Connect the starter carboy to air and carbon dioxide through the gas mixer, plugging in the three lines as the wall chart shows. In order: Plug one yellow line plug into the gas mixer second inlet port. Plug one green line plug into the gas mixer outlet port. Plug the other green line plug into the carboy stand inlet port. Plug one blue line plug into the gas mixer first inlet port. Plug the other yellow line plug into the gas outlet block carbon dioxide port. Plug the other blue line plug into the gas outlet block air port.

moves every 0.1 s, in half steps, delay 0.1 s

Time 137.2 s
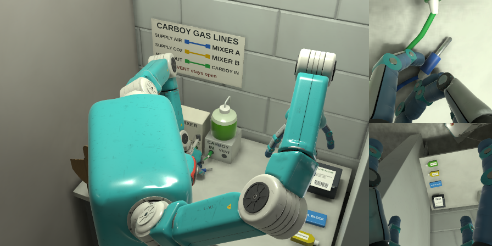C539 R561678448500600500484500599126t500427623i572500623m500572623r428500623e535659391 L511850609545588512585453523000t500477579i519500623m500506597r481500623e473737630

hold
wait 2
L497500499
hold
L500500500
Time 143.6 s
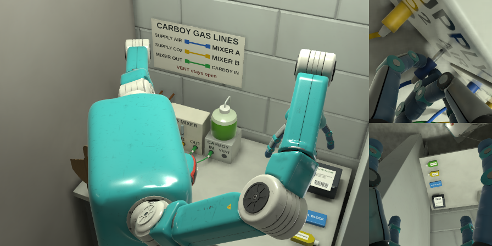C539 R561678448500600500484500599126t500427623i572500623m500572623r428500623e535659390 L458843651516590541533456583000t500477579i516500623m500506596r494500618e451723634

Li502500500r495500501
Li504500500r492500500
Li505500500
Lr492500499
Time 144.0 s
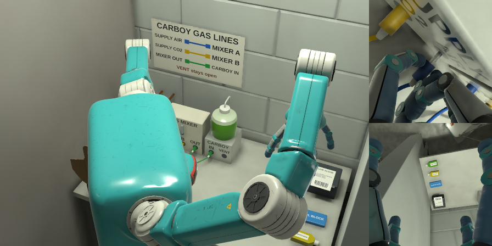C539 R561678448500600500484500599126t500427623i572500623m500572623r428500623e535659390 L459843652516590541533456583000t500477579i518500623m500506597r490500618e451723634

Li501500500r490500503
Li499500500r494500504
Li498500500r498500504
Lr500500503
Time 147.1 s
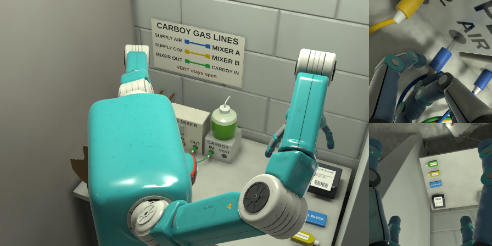C539 R561678448500600500484500599126t500427623i572500623m500572623r428500623e535659390 L456845646522586547536448578000t500477579i517500622m500506597r483500623e450728633

Li501500501
Li498500500
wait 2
L497496499
L496494497
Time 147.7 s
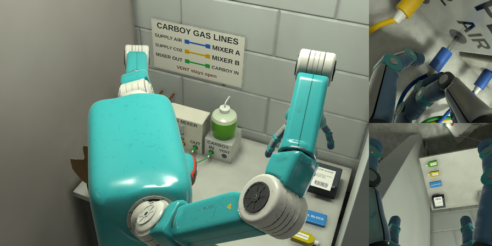C539 R561678448500600500484500599126t500427623i572500623m500572623r428500623e535659390 L455845646522586546536449578000t500477579i519500623m500507596r482500623e450728633

L498494496503500501500
L499494498
hold
hold
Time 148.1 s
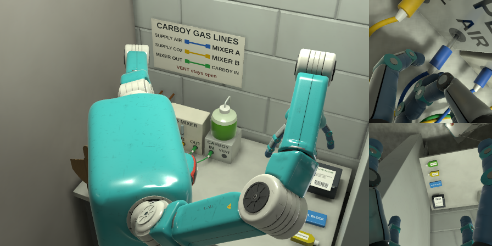C539 R561678448500600500484500599126t500427623i572500623m500572623r428500623e535659390 L455844645522585547536448577000t500477579i518500623m500506597r482500623e450728633

hold
Li489500498r511500498
Li485500495r514500495
Li485500494r514500494
Li485500492r514500493
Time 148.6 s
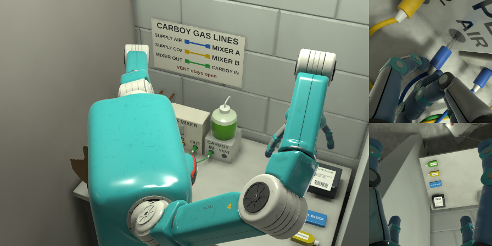C539 R561678448500600500484500599126t500427623i572500623m500572623r428500623e535659390 L455844645522585547536448577000t500477579i509500621m500506596r491500621e450728633

Li484500490r515500491
Li485500489r515500490
hold
hold
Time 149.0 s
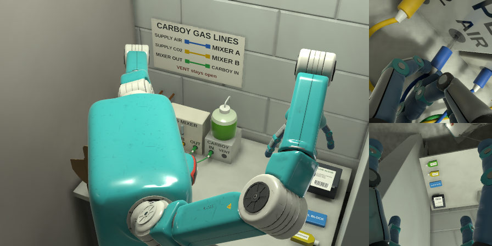C539 R561678448500600500484500599126t500427623i572500623m500572623r428500623e535659390 L455844645522585547536448577000t500477579i507500620m500506597r492500620e450728633

hold
L497496499
L496494502
L502494512
L508496520
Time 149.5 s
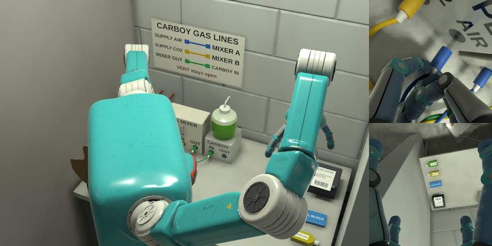C539 R561678448500600500484500599126t500427623i572500623m500572623r428500623e535659390 L455844646522585547536448577000t500477579i507500620m500506596r492500620e449728633

L513496529
L516494535
L518494538
L517494536
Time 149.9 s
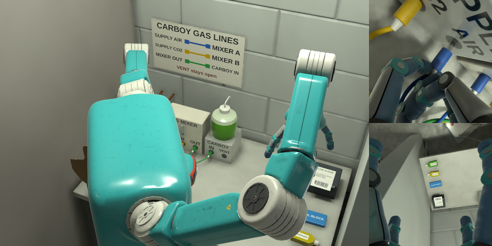C539 R560678448500600500484500599126t500427623i572500623m500572623r428500623e535659390 L456844648521586546537449578000t500477579i507500619m500506596r492500619e450727633

L519492537
L518490536
L514490531
L513490525
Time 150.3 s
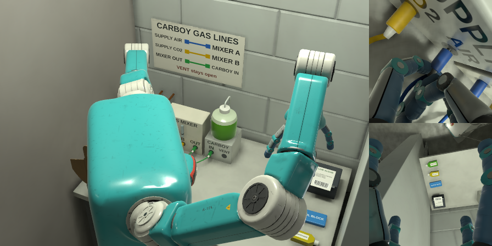C539 R560678448500600500484500599126t500427623i572500623m500572623r428500623e535659390 L457845650521587546537450578000t500477579i507500619m500506597r492500619e450727633

L507490514
L503492505
L500492500
L497492495
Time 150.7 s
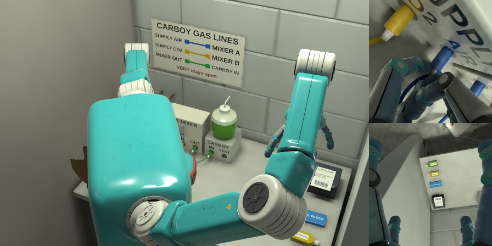C539 R560678448500600500484500599126t500427623i572500623m500572623r428500623e535659390 L457844651521586547536449578000t500477579i507500619m500506596r492500619e450727633

hold
hold
hold
Li508500500r492500500
hold
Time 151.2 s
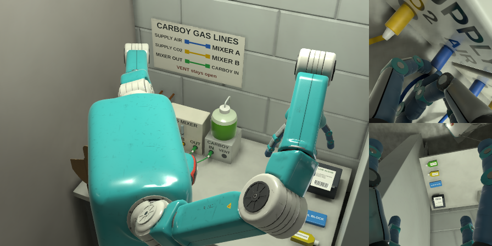C539 R561678448500600500484500599126t500427623i572500623m500572623r428500623e535659391 L457844650522585547536448577000t500477579i507500620m500506597r492500620e450727633

Li508500499r492500499
Li510500501r491500500
Li507500503r494500502
Li503500504r497500504
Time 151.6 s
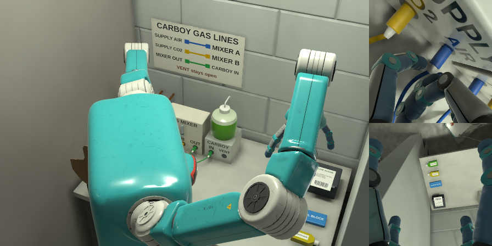C539 R561678448500600500484500599126t500427623i572500623m500572623r428500623e535659390 L457843650522585548536448577000t500477579i516500619m500506596r484500619e450726633

Lr500500503
Li498500501
hold
Li499500500
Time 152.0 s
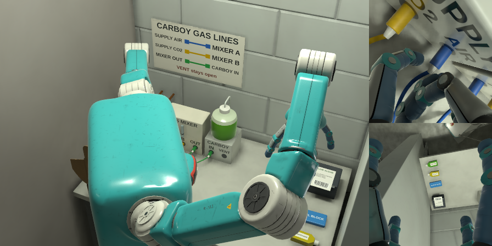C539 R561678448500600500484500599126t500427623i572500623m500572623r428500623e535659390 L457844650522585548536448577000t500477579i519500623m500506597r481500623e450726633

Lr501500501
hold
L499496498t500509521i499500500m500500506
L494488489498498501500t500536540i508500500m500469526r492500500
L492476480498496501500t500551541i516500500m500459525r484500499
L488466468494490501500t500557534i522500500m500459515r478500500
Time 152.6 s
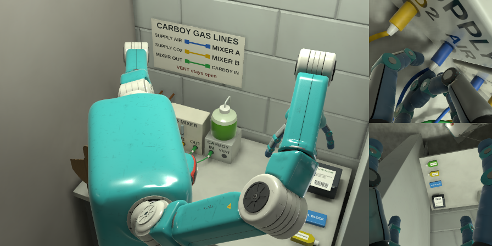C539 R561678448500600500484500599126t500427623i572500623m500572623r428500623e535659390 L456842648521586547536449578000t500491602i522500623m500492615r479500623e449726634

L484458456488484504500t500534511
L479452443485478506500t500518502
L478448432480474506500
L477448422480470506500i502500500
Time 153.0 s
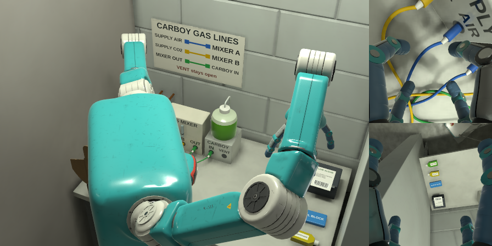C539 R561678448500600500484500599126t500427623i572500623m500572623r428500623e535659391 L452832636511591540524459588066t500539623i541500623m500459623r460500623e447713634

L474450415479470504500t500503500
L472456411477470503500
L475460412477470503500
L476468415478470500500
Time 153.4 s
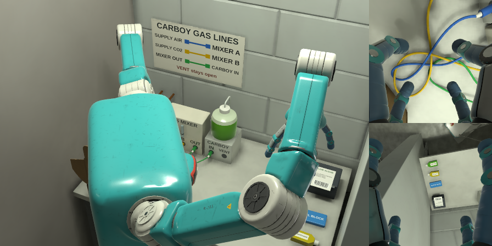C539 R561678448500600500484500599126t500427623i572500623m500572623r428500623e535659391 L446823619501596528506472596069t500541623i541500623m500459623r459500623e445707633

L476474420479468499500
L480484427478468498500
L482492435478470496500
L483500446479470495500
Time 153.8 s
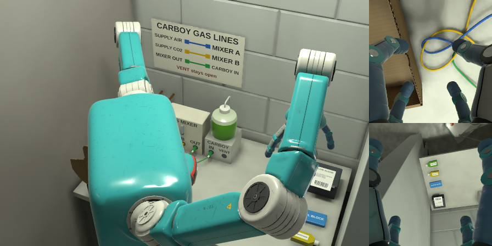C539 R561678448500600500484500599126t500427623i572500623m500572623r428500623e535659391 L442819601498599512482488598069t500542623i541500623m500459623r459500623e443704632

L487508457482472496500
L493516474487482498500
L496518488495492498500e509526504
L499510494497498499500
